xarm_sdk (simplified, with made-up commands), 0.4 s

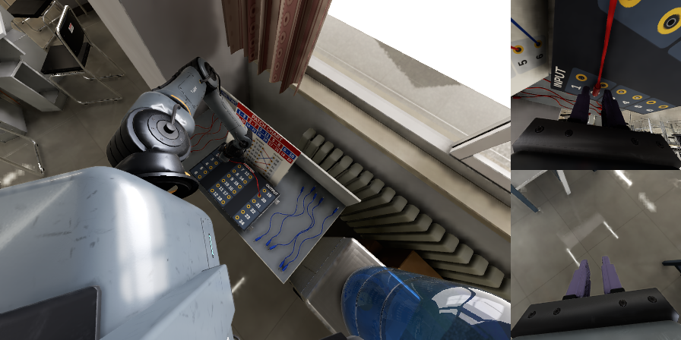R -278 33 820, -51 5 -86, -2 100 7, 24. L 107 523 871, -39 39 -83, -70 -71 0, 24. Base. Head 74 69. Camera 175 54 1746, 10 35 -93, 96 -27 0
right.set_servo_cartesian([-278.3, 33.0, 820.3, 175.4, -30.7, -176.8])
right.set_gripper_position(215)
left.set_servo_cartesian([106.9, 522.5, 871.4, -179.8, 33.4, -44.6])
left.set_gripper_position(219)
base.move(0.0, 0.0, 0.0)
head.move(74.1, 68.7)

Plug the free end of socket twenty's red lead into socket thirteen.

right.set_servo_cartesian([-278.2, 33.1, 820.2, 175.4, -30.7, -176.8])
left.set_servo_cartesian([107.4, 522.9, 861.9, -180.1, 34.0, -44.7])
base.move(-0.1, -0.1, 0.0)
